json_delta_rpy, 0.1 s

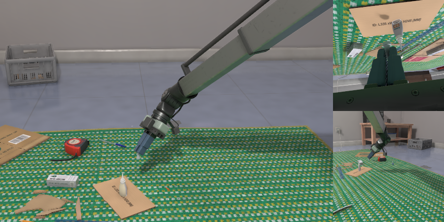R 706 576 141, -35 57 -74, -86 -52 0, 7. Camera -558 672 806, 92 -14 -38, -14 -99 2

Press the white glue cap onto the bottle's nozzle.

{"arm": {"position": {"x": -13.1, "y": 12.4, "z": 1.9}, "rotation": {"roll": -0.4, "pitch": 0.3, "yaw": 3.9}, "grip": 0.05}}
